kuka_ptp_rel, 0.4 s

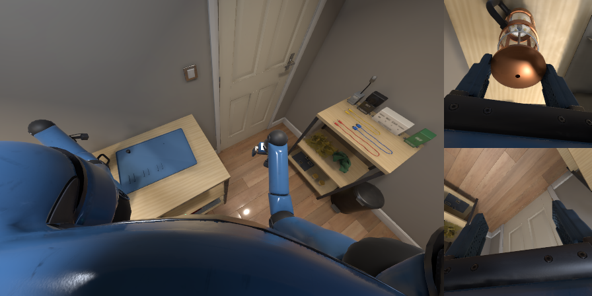R joints -10 9 106 0 -104 5, 517 -139 1034, 20 4 -98, -9 100 2, 94. L joints 66 45 54 -8 -93 54, 308 799 1069, -9 15 -99, -86 -51 0, 72. Torso joints 839. Base. Camera 97 13 1749, 51 9 -86, 18 -98 0

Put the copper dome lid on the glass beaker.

L: PTP_REL {A1 -0.01, A2 0.03, A3 -1.10, A4 0.02, A5 1.05, A6 0.16}
L: GRIP(64.0)
